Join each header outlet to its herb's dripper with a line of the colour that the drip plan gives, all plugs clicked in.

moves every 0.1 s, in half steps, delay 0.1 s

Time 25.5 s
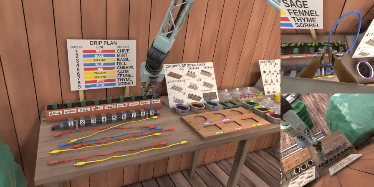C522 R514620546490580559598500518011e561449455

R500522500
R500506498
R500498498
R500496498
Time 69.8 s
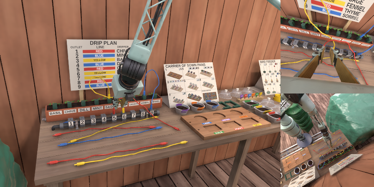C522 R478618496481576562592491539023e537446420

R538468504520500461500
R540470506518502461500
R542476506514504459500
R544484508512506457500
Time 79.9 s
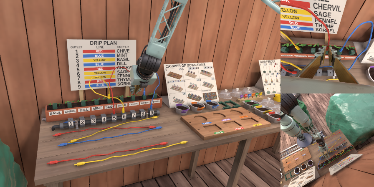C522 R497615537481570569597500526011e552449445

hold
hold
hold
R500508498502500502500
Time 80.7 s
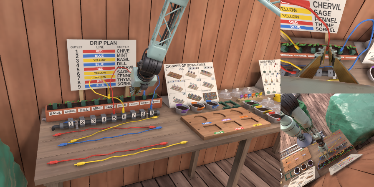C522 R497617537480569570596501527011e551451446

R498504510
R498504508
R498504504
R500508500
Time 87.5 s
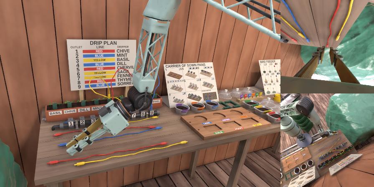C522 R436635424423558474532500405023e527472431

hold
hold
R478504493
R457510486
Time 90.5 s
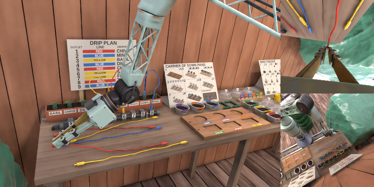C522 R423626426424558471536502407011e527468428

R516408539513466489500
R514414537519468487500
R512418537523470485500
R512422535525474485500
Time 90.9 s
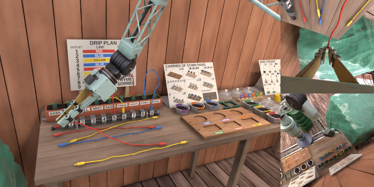C522 R426606433435565461557507418011e537454430

R512424533529476485500
R512426533531478483500
R514430533533482484500
R522438541535486482500
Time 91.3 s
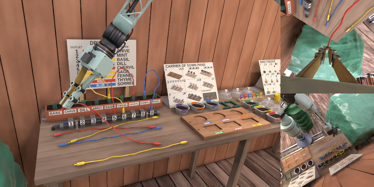C522 R429590440449578464571515431011e544442426

R532448548537488482500
R541466554537490480500
R549486554535492478500
R553508555535492476500
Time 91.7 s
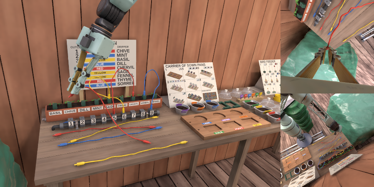C522 R435579449461590480579522443011e549432419

R555520553535492474500
R556530551535492472500
R558532549535492474500
R558534549537492474500
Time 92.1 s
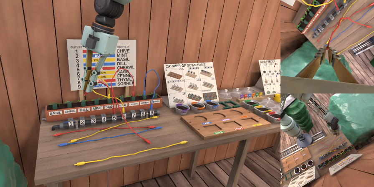C522 R447582460476597498586521453011e550429415

R558532549537490476500
R558532551537488476500
R561534553537488478500
R563536555537486480500
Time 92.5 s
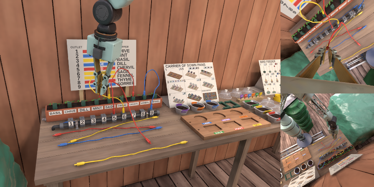C522 R459589471490598520592517465011e547430412

R563536555535484480500
R563538557533484482500
R565538557531482481500
R567536557529480485500
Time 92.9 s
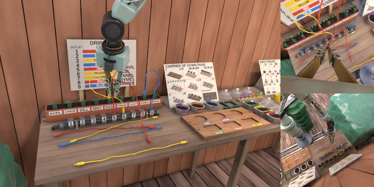C522 R472596483498592540597512479011e545432412

R565536555527480487500
R565538555523480489500
R565540555516480491500
R567540555512480495500
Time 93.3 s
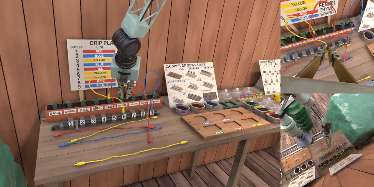C522 R486604495498583555600506495011e545435417

R569544557508482496500
R571552560504484496500
R567560553
R558562543498498496500
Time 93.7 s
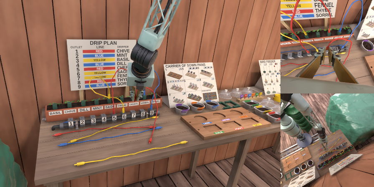C522 R500613507493580560600502509011e548439428

R541556530
R527548519
R513530511
hold
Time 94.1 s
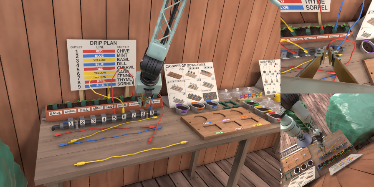C522 R509625514494581559600500510011e549447438

hold
hold
hold
hold
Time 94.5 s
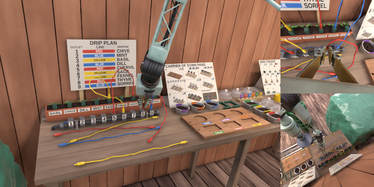C522 R510626515494581559600500510011e548448439

hold
hold
hold
hold
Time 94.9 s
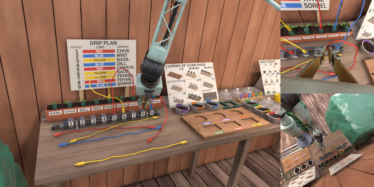C522 R510626515494581559600500510011e548448439

hold
hold
hold
hold
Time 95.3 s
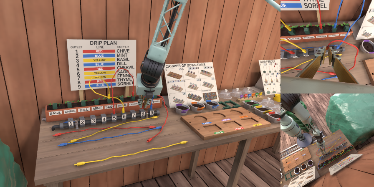C522 R510626515494581559600500510011e548448439

hold
hold
hold
hold
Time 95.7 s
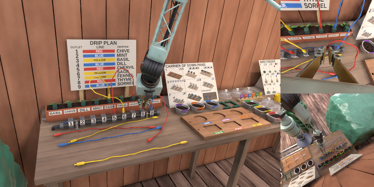C522 R510626515494581559600500510011e548448439

hold
R502508498506500500500
R502514498510500500500
R498516502
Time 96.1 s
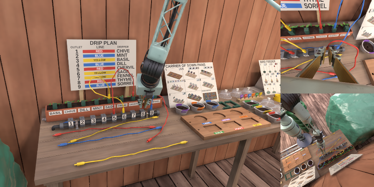C522 R510627515494580559600500510011e548448439

R500512506
R500510508
R500506506
R500504504
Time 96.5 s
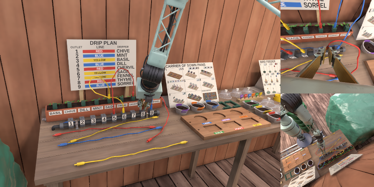C522 R510630516494578562600500510011e545452440

R500504504
R500508502
R500514498500500500500
R500524498
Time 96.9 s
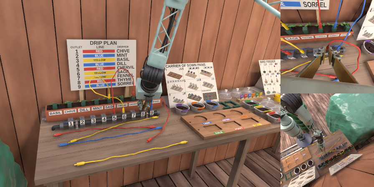C522 R510631516494578563600500510011e545453440

R500532498
R500528498
R500520500
R500506498
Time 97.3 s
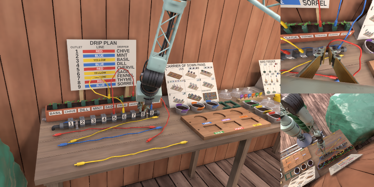C522 R510633516494576564600500509011e543456441

R500498498
R500496498
hold
hold
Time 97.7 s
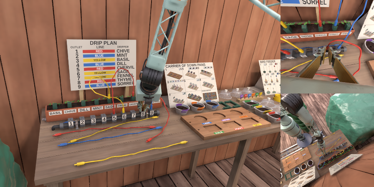C522 R510633516494578562600500509011e544455441

R500496498500502498513
hold
hold
hold
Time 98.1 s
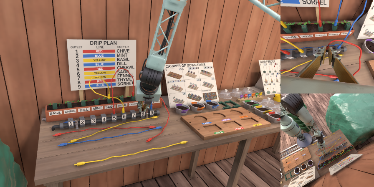C522 R510633516495578562600499509011e544455441

hold
hold
R500498498
hold
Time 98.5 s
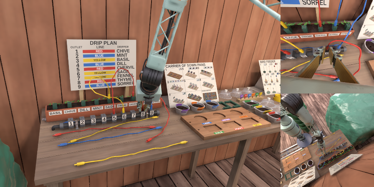C522 R510632516494578563600500509024e544454441

R500490492
R503466476
R506446466502502496500
R512438465505508486500
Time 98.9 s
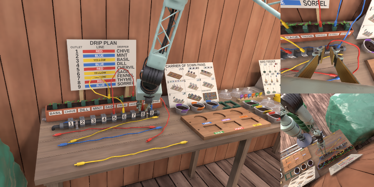C522 R510630514494578563600500509024e545452439

R514442467503514478500
R513450473499518478500
R513460479497522478500
R515468483493524480500
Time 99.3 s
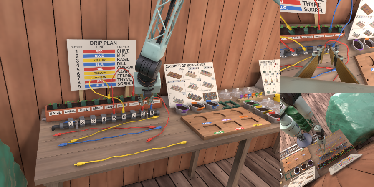C522 R513617507507577564599490502024e544443429

R515468479487524481500
R517470481481524485500
R519476477475526489500
R521486473470526491500
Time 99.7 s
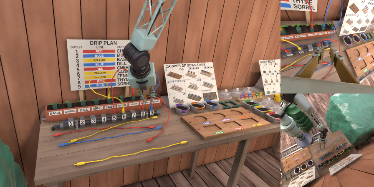C522 R516610503525580555597478488024e545441425

R521498471466524494500
R519510471462524498500
R517516475462522502500
R513520477462520506500
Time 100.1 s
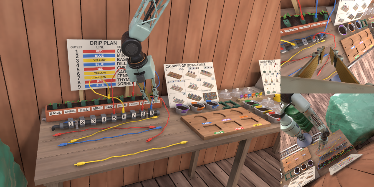C522 R520609497536588532593470478024e548440430

R511522481462518508500
R511524483459518512500
R509524484461518514500
R509522484461518518500
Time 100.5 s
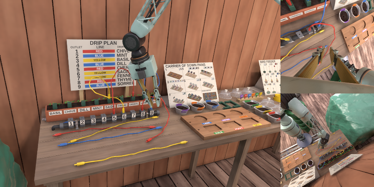C522 R523613493534594504591468474024e553444441

R507522484463518520500
R507522486463516522500
R507520486465516522500
R507520488465518524500
